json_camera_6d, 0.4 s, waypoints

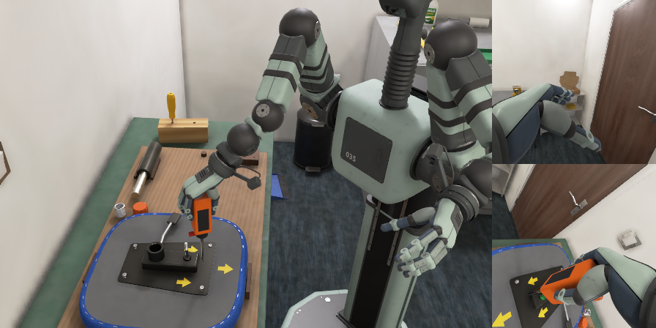R -107 112 1051, -9 80 59, -93 15 -34, 36, tips 13 8 105, 17 56 105, 3 56 105, -11 56 102. L 234 125 737, -89 41 21, 4 -38 93, 81, tips 13 10 103, 18 -89 104, 3 -89 105, -11 -90 102. Base. Camera 992, 2 -82 -58
{"right": {"position": [-0.107, 0.112, 1.051], "rotation": [0.363, 0.577, -0.731, -0.928, 0.149, -0.342], "gripper": 0.036, "thumb": [0.013, 0.008, 0.105], "index": [0.017, 0.056, 0.105], "middle": [0.003, 0.056, 0.105], "ring": [-0.011, 0.056, 0.102]}, "left": {"position": [0.234, 0.125, 0.737], "rotation": [-0.462, -0.829, -0.315, 0.043, -0.376, 0.926], "gripper": 0.081, "thumb": [0.013, 0.010, 0.103], "index": [0.018, -0.089, 0.104], "middle": [0.003, -0.089, 0.105], "ring": [-0.011, -0.090, 0.102]}, "base": [0.000, 0.000, 0.000]}

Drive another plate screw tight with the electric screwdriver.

{"right": {"position": [-0.109, 0.154, 1.037], "rotation": [0.433, 0.562, -0.705, -0.897, 0.189, -0.400], "gripper": 0.022, "thumb": [0.011, 0.039, 0.099], "index": [0.017, 0.037, 0.099], "middle": [0.004, 0.044, 0.100], "ring": [-0.010, 0.051, 0.102]}, "left": {"position": [0.235, 0.124, 0.737], "rotation": [-0.461, -0.830, -0.314, 0.043, -0.374, 0.926], "gripper": 0.081, "thumb": [0.013, 0.010, 0.103], "index": [0.018, -0.089, 0.104], "middle": [0.003, -0.089, 0.105], "ring": [-0.011, -0.090, 0.102]}, "base": [0.000, 0.000, 0.000]}
